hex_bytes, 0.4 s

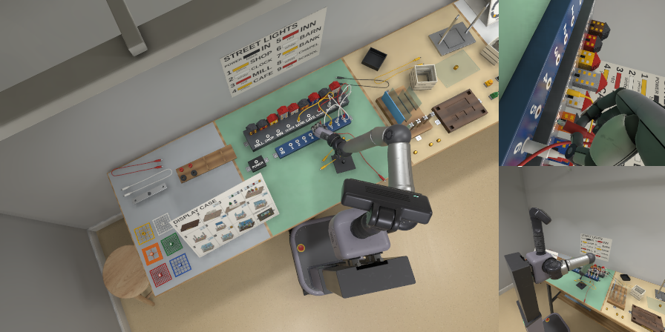R 182 1612 642, 0 57 82, -97 -21 15, 1, tips 12 28 91, 16 46 92, 6 38 53, -8 36 47. Base. Camera 1687, -9 96 27, 100 9 0

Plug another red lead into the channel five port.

8078007FB800800800FE47FB7DA8197F381A81A800800800800800800800800800
